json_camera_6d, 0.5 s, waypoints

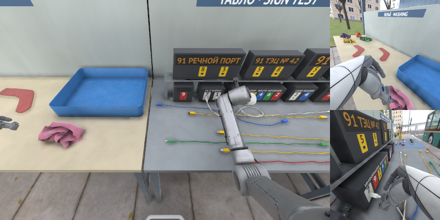R 444 -61 809, 1 8 100, 100 1 -1, 3, tips 17 36 121, 19 63 123, 7 48 69, -11 47 60. L -558 44 501, 27 11 96, 91 30 -29, 15, tips 16 -29 122, 18 -73 124, 7 -47 80, -11 -43 72. Base. Head 0 46. Camera 1434, 0 -69 -72
{"right": {"position": [0.444, -0.061, 0.809], "rotation": [0.007, -0.996, 0.084, 1.000, 0.006, -0.009], "gripper": 0.003, "thumb": [0.017, 0.036, 0.121], "index": [0.019, 0.063, 0.123], "middle": [0.007, 0.048, 0.069], "ring": [-0.011, 0.047, 0.060]}, "left": {"position": [-0.558, 0.044, 0.501], "rotation": [0.322, -0.947, 0.020, 0.908, 0.303, -0.290], "gripper": 0.015, "thumb": [0.016, -0.029, 0.122], "index": [0.018, -0.073, 0.124], "middle": [0.007, -0.047, 0.080], "ring": [-0.011, -0.043, 0.072]}, "base": [0.000, 0.000, 0.000], "head": [-0.001, 0.801]}

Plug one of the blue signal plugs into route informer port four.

{"right": {"position": [0.369, -0.059, 0.727], "rotation": [-0.285, -0.957, 0.050, 0.930, -0.263, 0.255], "gripper": 0.015, "thumb": [0.016, 0.029, 0.122], "index": [0.018, 0.072, 0.124], "middle": [0.007, 0.047, 0.079], "ring": [-0.011, 0.044, 0.070]}, "left": {"position": [-0.558, 0.044, 0.501], "rotation": [0.322, -0.946, 0.020, 0.908, 0.303, -0.289], "gripper": 0.015, "thumb": [0.016, -0.029, 0.122], "index": [0.018, -0.073, 0.124], "middle": [0.006, -0.047, 0.080], "ring": [-0.011, -0.044, 0.071]}, "base": [0.000, 0.000, 0.000], "head": [-0.001, 0.801]}
